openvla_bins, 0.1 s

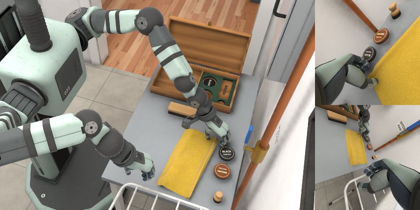R -60 191 964, -21 63 75, 96 1 26, 30, tips 13 18 105, 17 61 106, 3 61 105, -11 61 102. L 207 128 1213, -2 60 80, -88 -38 28, 35, tips 13 -16 105, 18 -63 105, 3 -63 105, -11 -63 102. Base. Camera 1049, 1 -62 -78

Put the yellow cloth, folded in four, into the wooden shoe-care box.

128 128 128 128 128 128 98 128 128 128 128 128 128 128 128 128 128 128 128 128 127 127 128 128 128 111 128 128 128 128 128 128 128 128 128 128 128 128 128 128 128
